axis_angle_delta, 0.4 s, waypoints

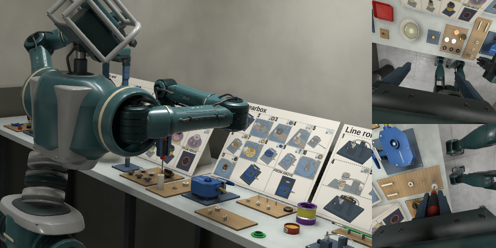R 350 17 934, 0 0 -100, -100 -2 0, 20. L 330 276 1131, 0 0 -100, 0 -100 0, 110. Base. Camera -811 -1435 1416, 64 74 -20, 76 -64 5

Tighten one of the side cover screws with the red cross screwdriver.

right position: 2.3 -6.3 2.4; rotation: 0.61 -0.72 -0.33 0.5; gripper: 0.0
left position: 0.0 0.0 0.0
base: 0.0 0.0 0.0
